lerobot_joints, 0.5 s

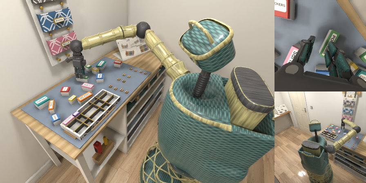R joints 121 39 59 89 109 76 30, 851 -239 96, 12 0 -99, 21 -98 3, 40. Torso joints 437. Base. Camera 195 574 768, 18 -73 -66, -96 -27 3
{"j1.pos": 120.6, "j2.pos": 39.3, "j3.pos": 59.4, "j4.pos": 88.7, "j5.pos": 109.0, "j6.pos": 76.3, "j7.pos": 29.8, "grip.pos": 35, "t1.pos": 437.1, "forward.pos": 0.0, "left.pos": 0.0, "turn_left.pos": 0.0}

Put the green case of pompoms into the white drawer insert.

{"j1.pos": 120.6, "j2.pos": 40.9, "j3.pos": 58.2, "j4.pos": 87.6, "j5.pos": 108.6, "j6.pos": 74.5, "j7.pos": 35.6, "grip.pos": 35, "t1.pos": 437.1, "forward.pos": 0.0, "left.pos": 0.0, "turn_left.pos": 0.0}
